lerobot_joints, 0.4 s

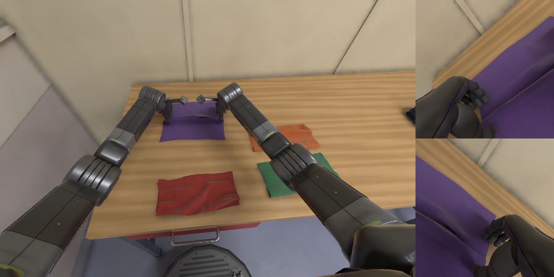R joints 55 7 -38 54 15 -63 31, 679 -125 821, 1 0 -100, 100 -5 1, 48, tips 15 16 125, 21 78 126, 4 78 126, -13 79 122, -28 81 109. L joints 57 5 -37 48 18 -60 24, 688 107 821, 1 0 -100, -100 5 -1, 39, tips 15 -20 124, 21 -74 125, 4 -74 125, -13 -74 122, -28 -77 109. Torso joints 303. Base. Head -6 49. Camera 88 -8 1388, 63 -7 -77, -10 -99 0
{"right_j1.pos": 54.8, "right_j2.pos": 7.2, "right_j3.pos": -37.8, "right_j4.pos": 53.8, "right_j5.pos": 15.1, "right_j6.pos": -63.4, "right_j7.pos": 30.9, "right_grip.pos": 50, "right_thumb_x.pos": 14.9, "right_thumb_y.pos": 15.8, "right_thumb_z.pos": 124.6, "right_index_x.pos": 21.1, "right_index_y.pos": 78.2, "right_index_z.pos": 125.6, "right_middle_x.pos": 3.7, "right_middle_y.pos": 78.5, "right_middle_z.pos": 125.6, "right_ring_x.pos": -12.8, "right_ring_y.pos": 79.0, "right_ring_z.pos": 122.0, "right_little_x.pos": -27.6, "right_little_y.pos": 80.9, "right_little_z.pos": 109.0, "left_j1.pos": 57.1, "left_j2.pos": 4.6, "left_j3.pos": -37.3, "left_j4.pos": 47.8, "left_j5.pos": 17.9, "left_j6.pos": -59.7, "left_j7.pos": 23.6, "left_grip.pos": 41, "left_thumb_x.pos": 14.7, "left_thumb_y.pos": -19.7, "left_thumb_z.pos": 124.0, "left_index_x.pos": 20.8, "left_index_y.pos": -74.3, "left_index_z.pos": 125.1, "left_middle_x.pos": 3.7, "left_middle_y.pos": -73.9, "left_middle_z.pos": 125.3, "left_ring_x.pos": -12.7, "left_ring_y.pos": -74.4, "left_ring_z.pos": 121.7, "left_little_x.pos": -27.9, "left_little_y.pos": -76.8, "left_little_z.pos": 109.2, "t1.pos": 302.6, "forward.pos": 0.0, "left.pos": 0.0, "turn_left.pos": 0.0, "pan.pos": -5.8, "tilt.pos": 48.6}

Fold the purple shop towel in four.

{"right_j1.pos": 54.8, "right_j2.pos": 7.1, "right_j3.pos": -37.9, "right_j4.pos": 53.3, "right_j5.pos": 15.0, "right_j6.pos": -63.0, "right_j7.pos": 30.9, "right_grip.pos": 52, "right_thumb_x.pos": 15.0, "right_thumb_y.pos": 14.5, "right_thumb_z.pos": 124.6, "right_index_x.pos": 21.1, "right_index_y.pos": 79.5, "right_index_z.pos": 125.6, "right_middle_x.pos": 3.8, "right_middle_y.pos": 79.5, "right_middle_z.pos": 125.5, "right_ring_x.pos": -12.7, "right_ring_y.pos": 80.3, "right_ring_z.pos": 122.0, "right_little_x.pos": -27.6, "right_little_y.pos": 82.2, "right_little_z.pos": 108.7, "left_j1.pos": 57.2, "left_j2.pos": 4.5, "left_j3.pos": -37.2, "left_j4.pos": 47.3, "left_j5.pos": 18.0, "left_j6.pos": -59.3, "left_j7.pos": 23.4, "left_grip.pos": 41, "left_thumb_x.pos": 14.8, "left_thumb_y.pos": -19.4, "left_thumb_z.pos": 124.0, "left_index_x.pos": 20.8, "left_index_y.pos": -74.4, "left_index_z.pos": 125.1, "left_middle_x.pos": 3.7, "left_middle_y.pos": -74.0, "left_middle_z.pos": 125.3, "left_ring_x.pos": -12.6, "left_ring_y.pos": -73.8, "left_ring_z.pos": 121.6, "left_little_x.pos": -27.9, "left_little_y.pos": -77.0, "left_little_z.pos": 109.2, "t1.pos": 302.7, "forward.pos": 0.1, "left.pos": 0.0, "turn_left.pos": 0.0, "pan.pos": -5.7, "tilt.pos": 48.6}
